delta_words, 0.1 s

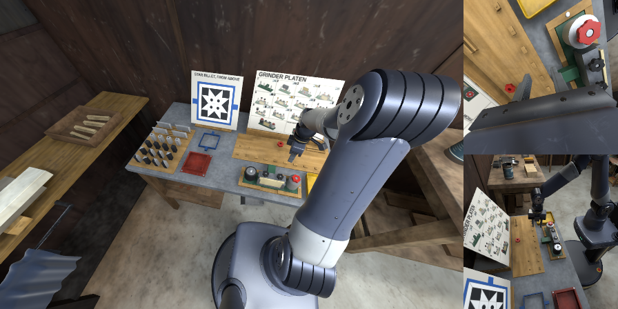R 282 591 421, 0 100 0, -42 0 -91, 41. Base. Camera 703, 0 81 59, 100 0 0

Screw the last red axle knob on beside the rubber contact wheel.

R down 9 away 33 ccw 19 B500500500
